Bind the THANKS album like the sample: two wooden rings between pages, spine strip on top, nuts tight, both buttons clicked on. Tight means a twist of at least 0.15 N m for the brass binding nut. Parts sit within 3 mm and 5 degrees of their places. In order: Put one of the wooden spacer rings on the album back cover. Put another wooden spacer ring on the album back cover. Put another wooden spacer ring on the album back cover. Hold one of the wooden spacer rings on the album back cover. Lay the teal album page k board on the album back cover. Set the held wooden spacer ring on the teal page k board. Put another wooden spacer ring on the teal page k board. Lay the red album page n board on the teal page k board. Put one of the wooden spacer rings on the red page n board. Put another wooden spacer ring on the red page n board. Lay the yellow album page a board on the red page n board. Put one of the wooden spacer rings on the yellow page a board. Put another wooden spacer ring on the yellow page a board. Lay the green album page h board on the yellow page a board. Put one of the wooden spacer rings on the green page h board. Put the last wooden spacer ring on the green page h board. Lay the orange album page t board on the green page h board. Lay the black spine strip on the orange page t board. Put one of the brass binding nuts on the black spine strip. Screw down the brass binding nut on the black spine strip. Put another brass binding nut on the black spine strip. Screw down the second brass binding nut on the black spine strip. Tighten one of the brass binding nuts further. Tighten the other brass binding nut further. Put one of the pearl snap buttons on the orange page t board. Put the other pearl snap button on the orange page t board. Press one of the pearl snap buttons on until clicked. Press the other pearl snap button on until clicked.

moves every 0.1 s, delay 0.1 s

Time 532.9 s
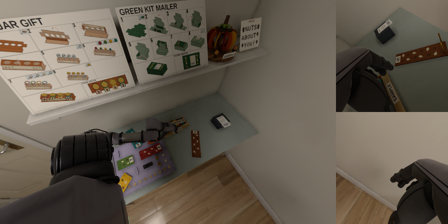C554 R640675181500600500591500542096t515488623i526605624m505606625r484606622l460602603e540639155 L500687341500600500409500458096t515512623i526395624m505394625r484394622l460398603e400631305 E565554

hold
R493499503500499500500 L506495498
R483498507500498500500 L515488494500501500500
R469496511499496500500 L527477488500503500500
R457494513499495500500 L535467483500505501500
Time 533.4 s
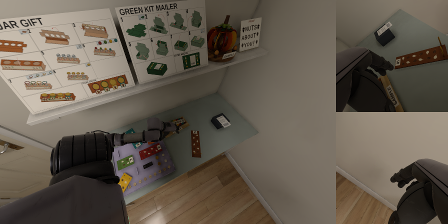C554 R631674184500600499589500545096t515488623i526605624m505606625r484606622l460602603e535641154 L507681337500600500408500461096t515512623i526395624m505394625r484394622l460398603e406636303 E565554

R448491514499495500500 L539458479500506501500
R447489512500495501500 L536456477500507500500
R445486511500495501500 L531459478500507499500
R446485508501496501500 L522467482500507500500
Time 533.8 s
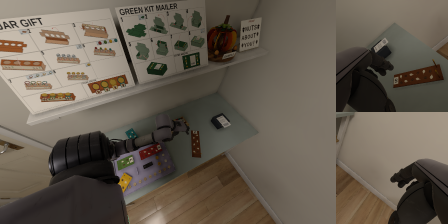C554 R613670189501600498586500550096t515488623i526605624m505606625r484606622l460602603e520647150 L520666329500600500405500468096t515512623i526395624m505394625r484394622l460398603e427648294 E565554

R445484506501496501500 L512479489500505500500
R446482504501497501500
R452483503501497501500
R464487501
